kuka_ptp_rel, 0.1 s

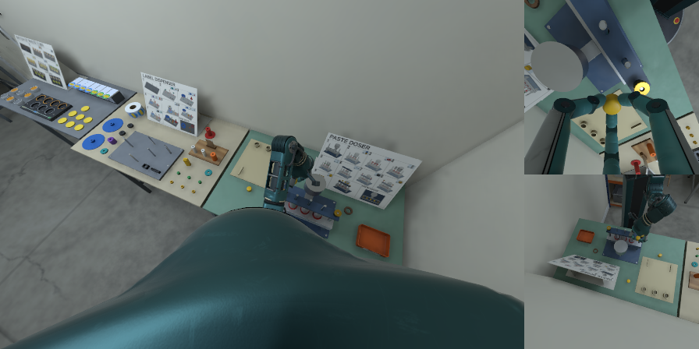R joints 19 17 108 -41 -109 -123, 422 -189 238, 0 1 -100, 10 100 1, 21, tips 0 -18 151, 17 10 151, -16 9 152. Torso joints 833. Base. Camera 95 -8 902, 49 -6 -87, -12 -99 0

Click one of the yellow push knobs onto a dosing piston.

PTP_REL {A1 3.09, A2 -0.85, A3 2.87, A4 1.17, A5 0.16, A6 -3.74}
GRIP(6.5)
